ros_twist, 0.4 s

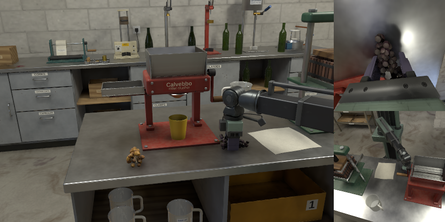R 529 388 20, 0 0 -100, -98 18 1, 45. Base. Camera -434 770 515, 93 -14 -34, -15 -99 -3

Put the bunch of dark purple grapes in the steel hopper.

twist: {linear: {x: 0.000, y: 0.000, z: 0.078}, angular: {x: 0.00, y: 0.00, z: 0.00}}
gripper: {position: 0.043}
cmd_vel: {linear: {x: 0.000, y: 0.000}, angular: {z: 0.000}}
